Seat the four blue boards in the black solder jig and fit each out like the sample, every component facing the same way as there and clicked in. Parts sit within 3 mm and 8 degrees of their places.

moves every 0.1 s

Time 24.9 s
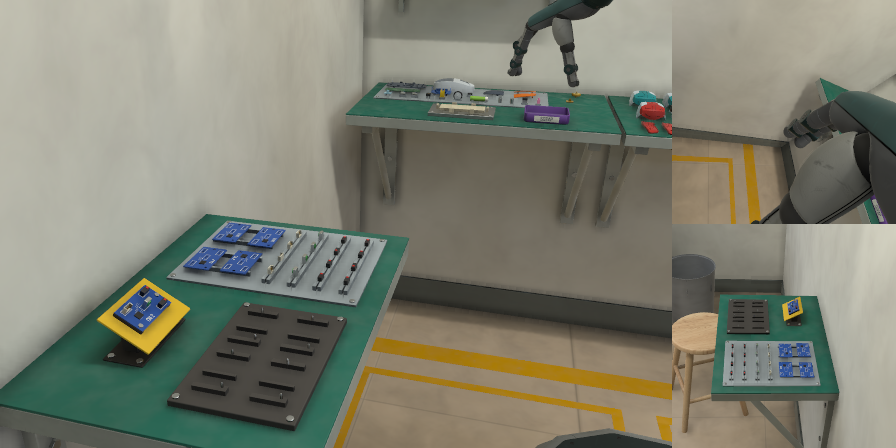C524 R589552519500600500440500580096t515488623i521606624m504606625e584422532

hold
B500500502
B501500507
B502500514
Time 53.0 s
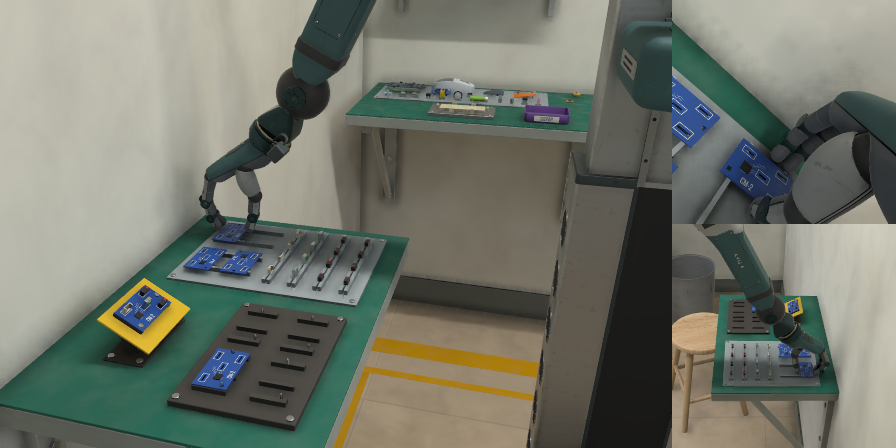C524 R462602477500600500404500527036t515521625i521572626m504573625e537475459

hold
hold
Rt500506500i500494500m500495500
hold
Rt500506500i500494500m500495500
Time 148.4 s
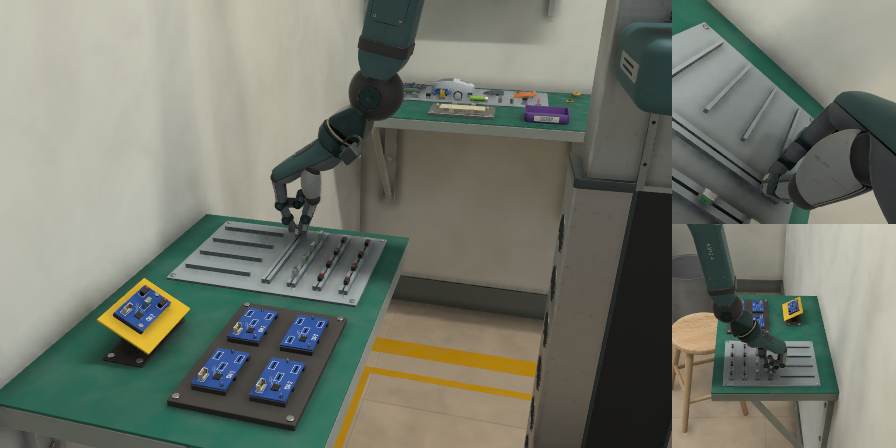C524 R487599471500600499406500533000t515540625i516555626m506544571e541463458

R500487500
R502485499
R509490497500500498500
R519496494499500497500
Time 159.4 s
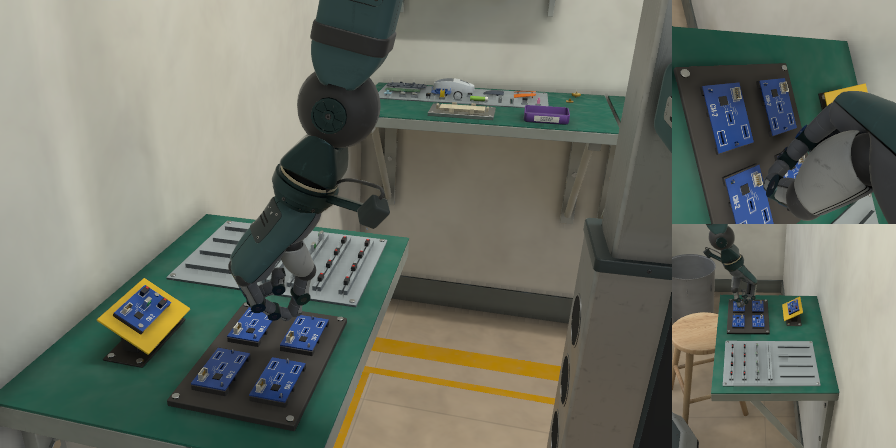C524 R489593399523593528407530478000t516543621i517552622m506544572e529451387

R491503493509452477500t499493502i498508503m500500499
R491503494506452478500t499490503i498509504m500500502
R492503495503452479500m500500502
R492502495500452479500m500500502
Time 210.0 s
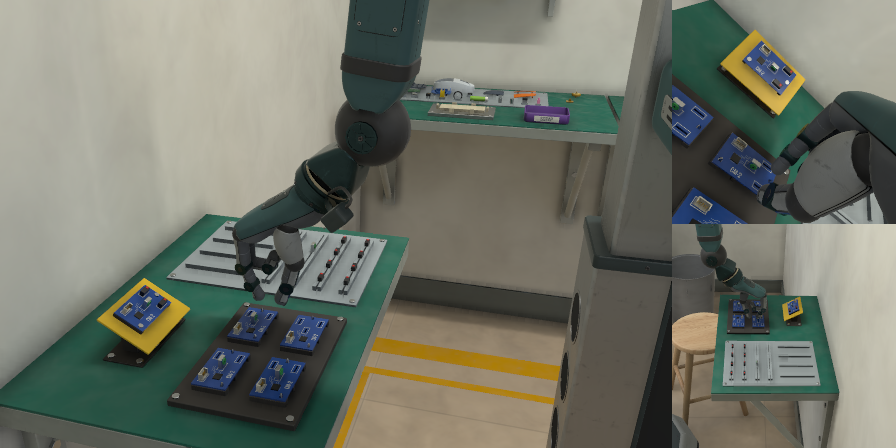C524 R482595412499600503405498533004t515533624i515561626m507543574e529456398

B466500500
R500500503 B453500500
B444500500
B439500501
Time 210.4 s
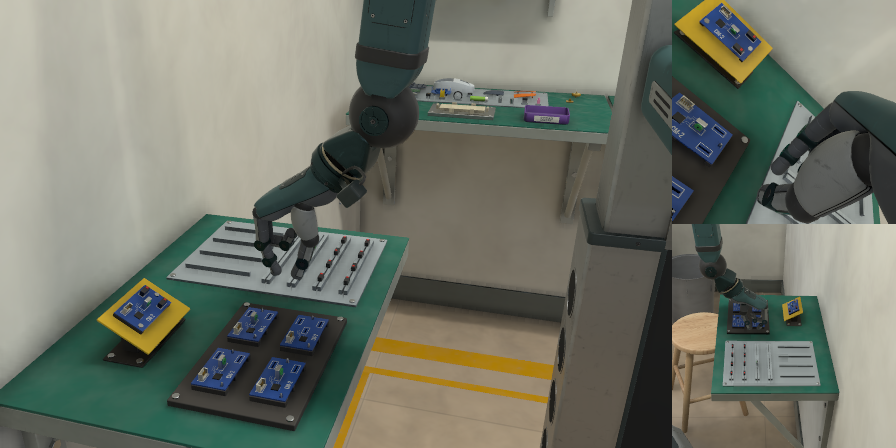C524 R486595427499600503406498533004t515533624i515561626m507543574e534456416

B437500501
B439500501
B444500500
B453500500
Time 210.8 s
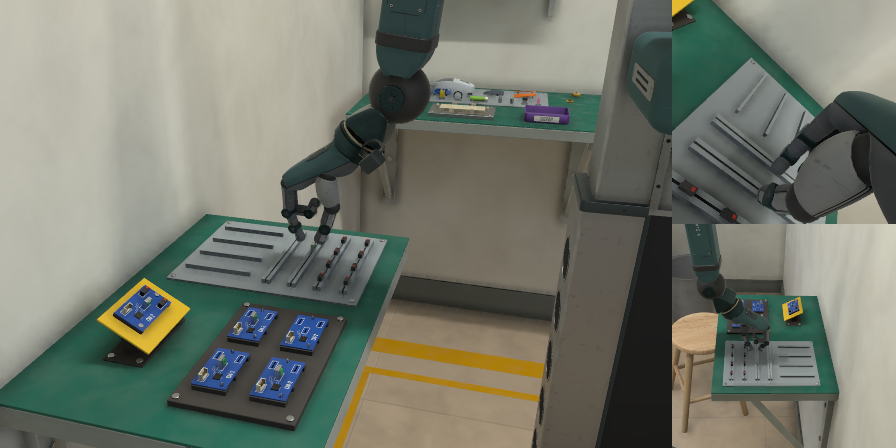C524 R493595454499600503405498533004t515533624i515561626m507543574e540456440

B464500500
B478500500
hold
hold
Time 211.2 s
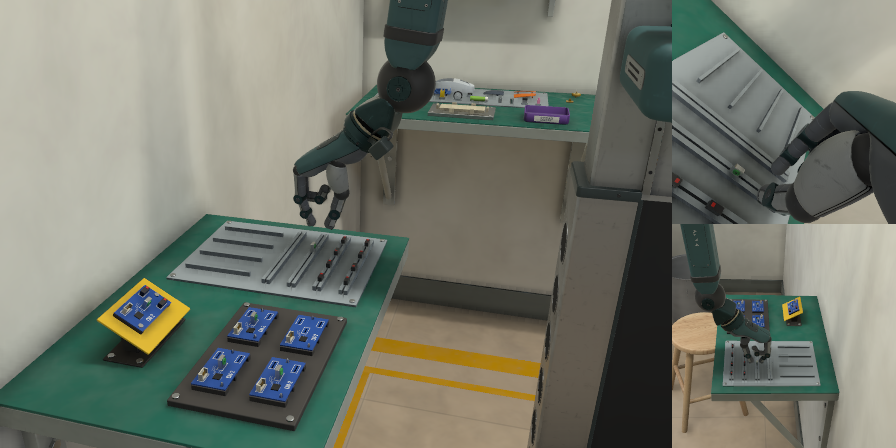C524 R496595465499600503405498533004t515533624i515561626m507543574e543456450

hold
hold
hold
hold
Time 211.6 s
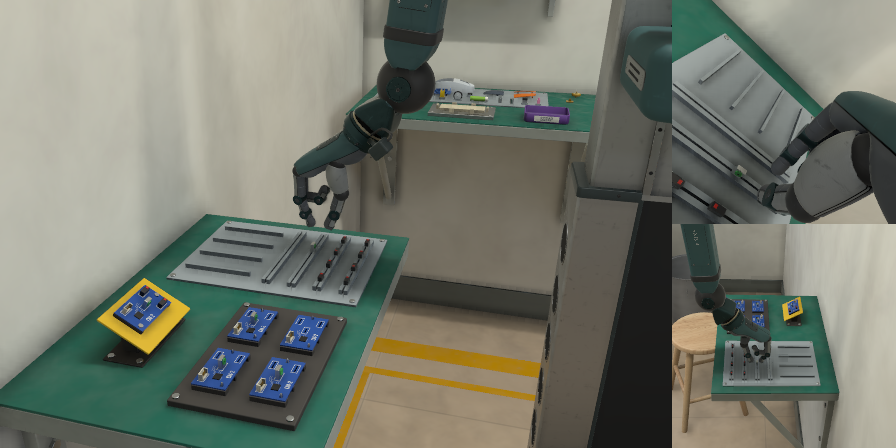C524 R496595464499600503405498532004t515533624i515561626m507543574e543456450

hold
R496506491498500500500
R492513484497500501500
R493515486
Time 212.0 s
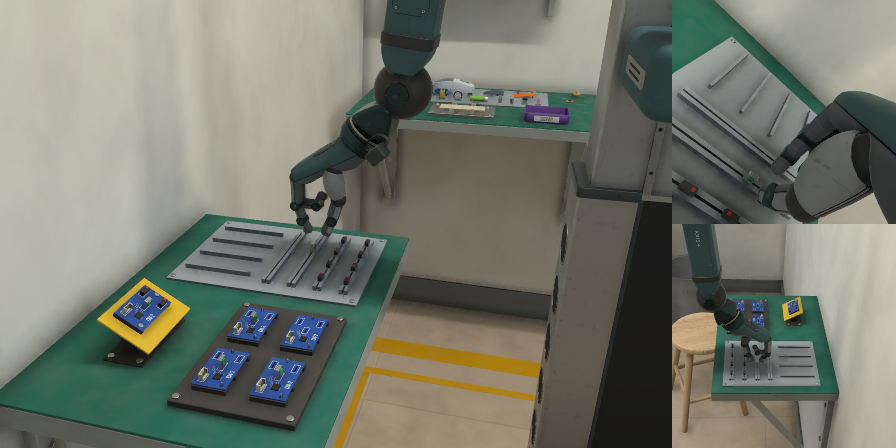C524 R495596462499600501405499533004t515533624i515561626m507543574e541459449

R497511495
R500508499
R500505500
R500503499
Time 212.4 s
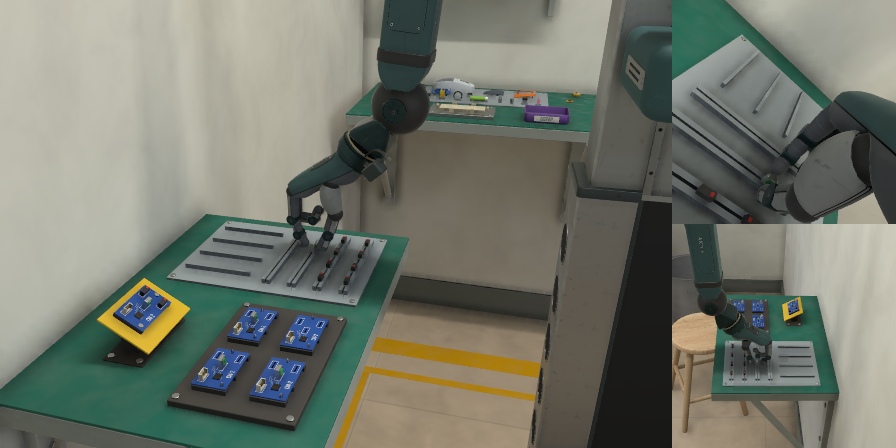C524 R494601460498600500405498532004t515533624i515561626m507543574e539462448

hold
hold
hold
Rt500505500i501495500
hold
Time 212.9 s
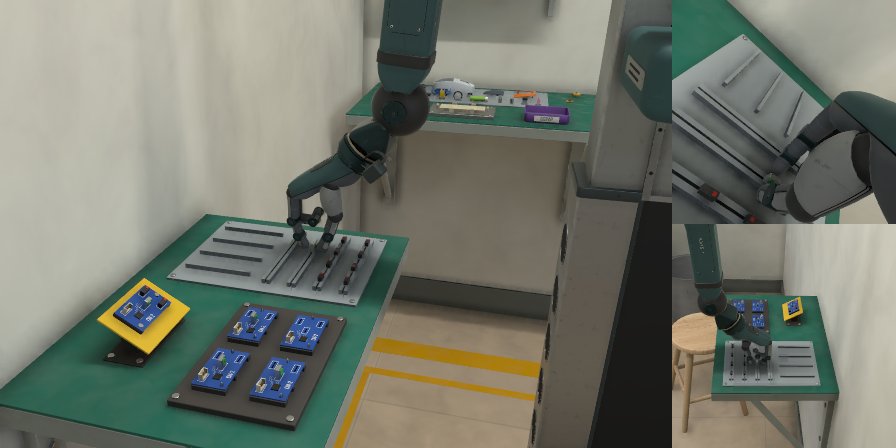C524 R494601459498600500405498532003t515534624i516560626m507543574e539463448

Rt500505500i501494500
Rt500505500i500494500
Rt500501500i500497500
Rt500502499i500498499m500500499
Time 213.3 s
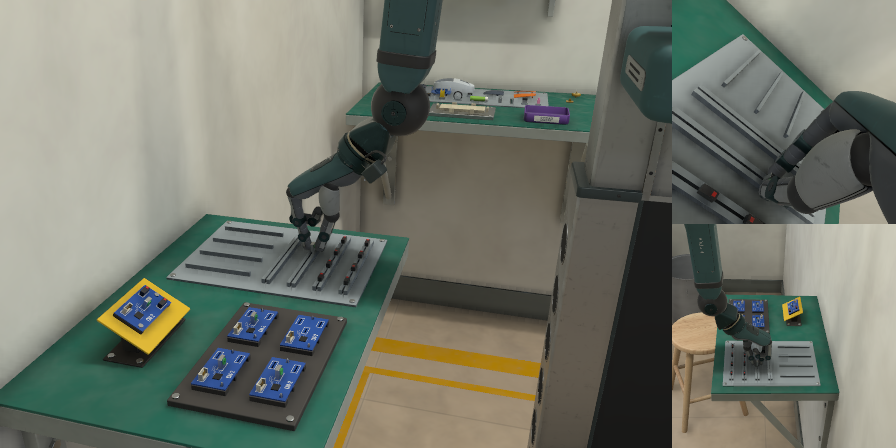C524 R494601459498600500405498532000t515538625i516556627m507543574e539463448

Ri500498498m500500498
Ri500500499
Ri500500499
hold
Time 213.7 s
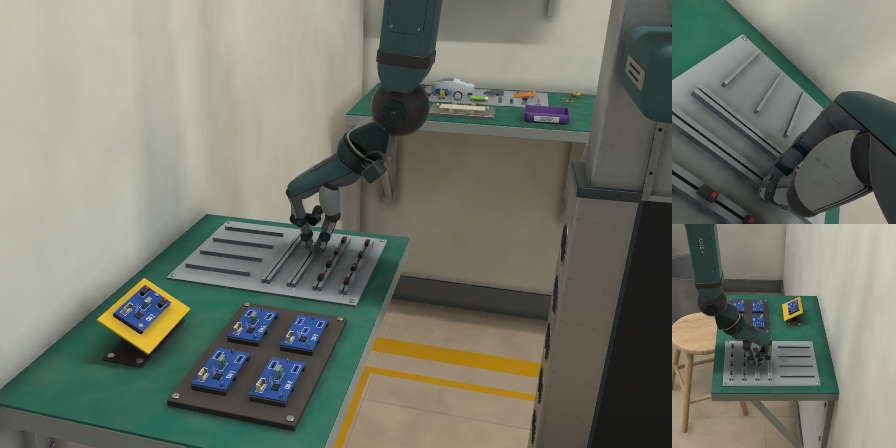C524 R493601459498600500405498532000t515536625i516553626m507543572e539463448

hold
R500499500
R500498500
R500497500
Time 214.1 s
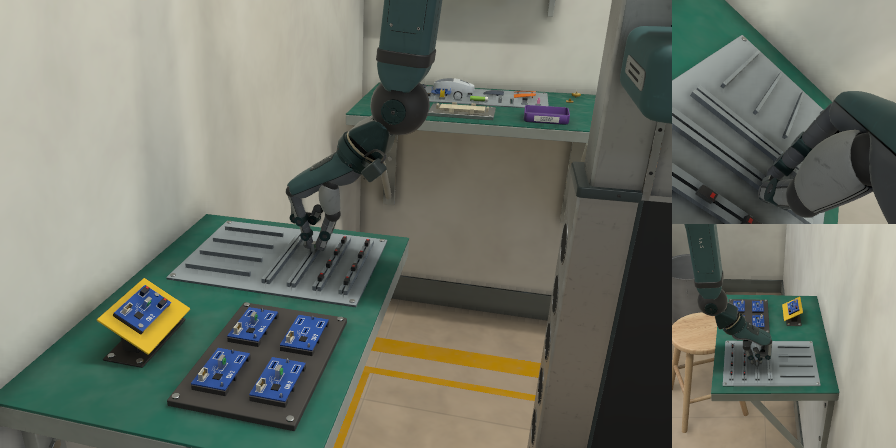C524 R493601459498600500405498532000t515536625i516553626m507543572e539462448

R500496500
R500494500
R500490500
R500486500
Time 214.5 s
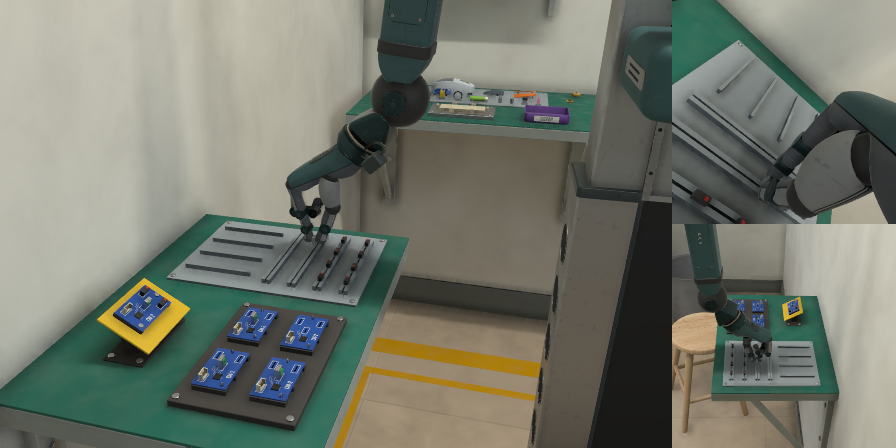C524 R493597460498600500405498532000t515536625i516553626m507543572e540460448

R503486499
R514491497
R526497496501500501500
R532500495502500501500
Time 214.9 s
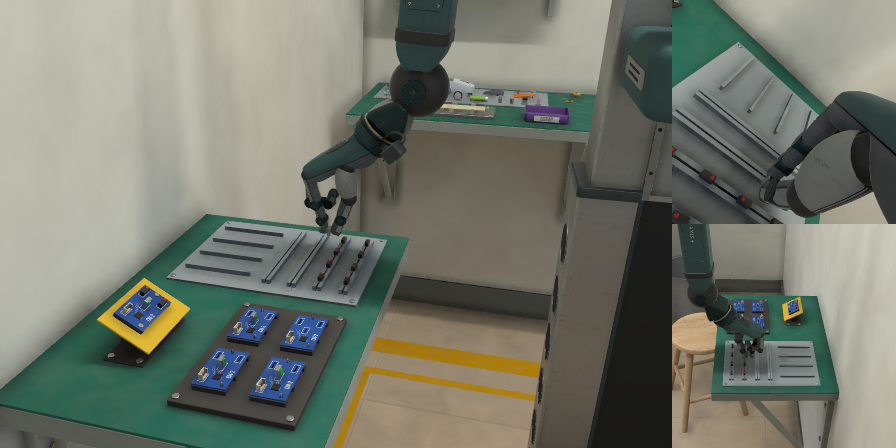C524 R499594459497600501405497533000t515536625i516553626m507543572e542456448

R531501495502500501500
R520501497501500501500
R508501499
hold
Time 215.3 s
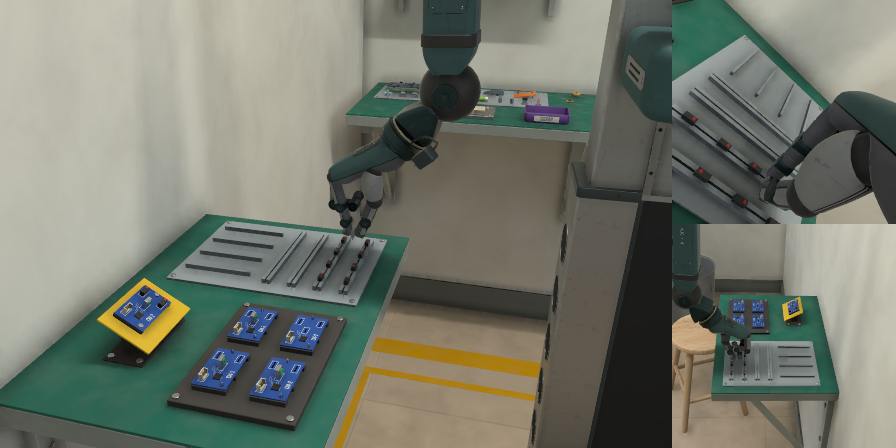C524 R508595457496600502405495532000t515536625i516553626m507543572e543455448

hold
B501500500
B508500500
B520500500
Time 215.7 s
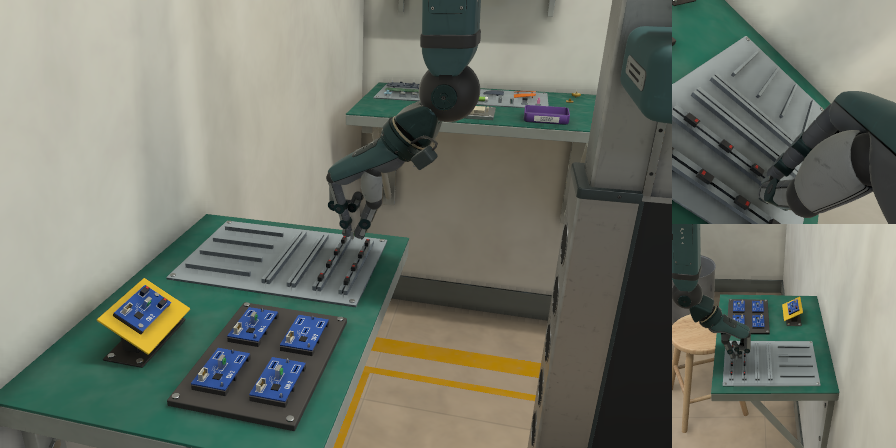C524 R507595456496600502405496532000t515536625i516553626m507543572e542455447

B535500501
B547500501
B556500502
B561500502
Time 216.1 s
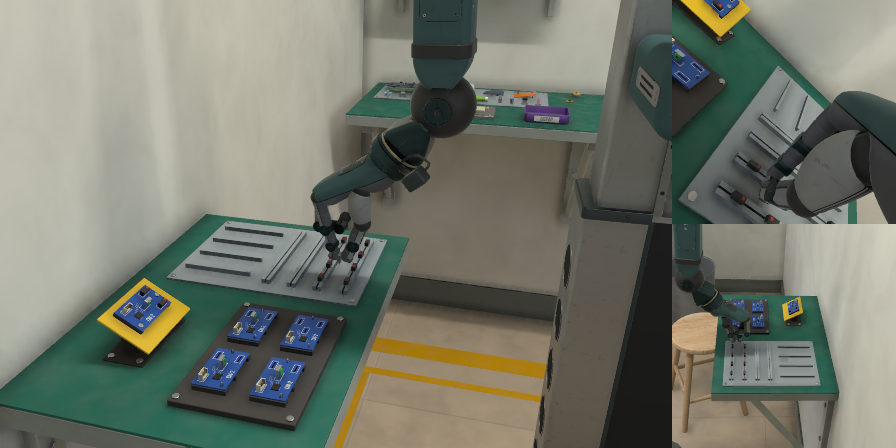C524 R502595435496600502405496532000t515536625i516553626m507543572e538455430

B563500502
B559500501
B552500501
B541500501
